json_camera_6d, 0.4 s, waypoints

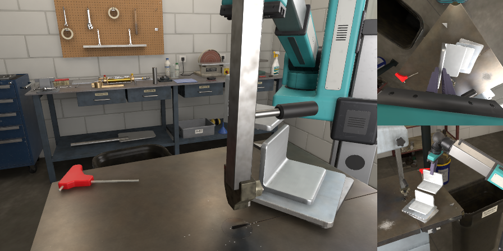R 120 -117 575, -11 98 16, 82 18 -54, 11. Camera 1311, -1 -95 -32
{"arm": {"position": [0.120, -0.117, 0.575], "rotation": [0.557, -0.069, 0.828, 0.822, 0.184, -0.538], "gripper": 0.011}}

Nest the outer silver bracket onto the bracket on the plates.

{"arm": {"position": [0.218, -0.091, 0.514], "rotation": [0.565, -0.065, 0.822, 0.818, 0.177, -0.548], "gripper": 0.000}}
